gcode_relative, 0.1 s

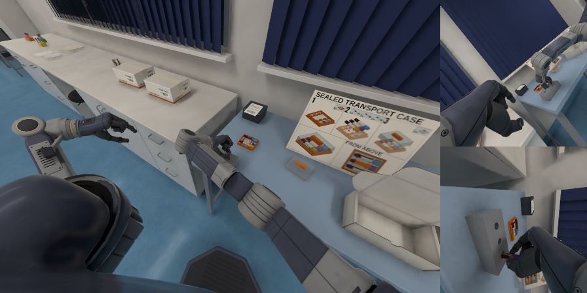R 508 136 72, 4 -67 -75, 100 7 0, 1, tips 15 34 124, 16 56 125, 6 44 72, -10 40 63, -21 39 57. L 363 491 206, 44 -45 -78, -54 56 -62, 23, tips 15 -20 124, 15 -73 125, 6 -43 74, -10 -41 66, -21 -39 60. Base. Head 20 48. Camera 107 31 596, 62 23 -75, 35 -94 0

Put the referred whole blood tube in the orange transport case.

T1 G91 G1 X-0.4 Y-0.9 Z11.4 A0.0 B0.0 C0.0 S0.0
T2 G91 G1 X0.0 Y0.0 Z0.0 A0.0 B0.0 C0.0 S23.2
